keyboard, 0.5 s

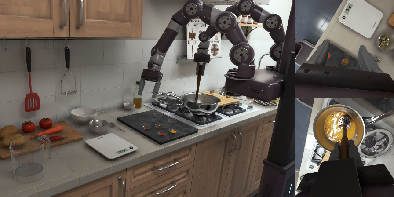R 344 306 1629, -1 100 1, -98 -1 21, 23. L 20 365 1287, -20 89 -40, -89 0 46, 70. Base. Camera 603, 2 29 96, 100 -6 0

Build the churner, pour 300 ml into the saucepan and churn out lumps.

R> d63 r1 s4 e36 x23
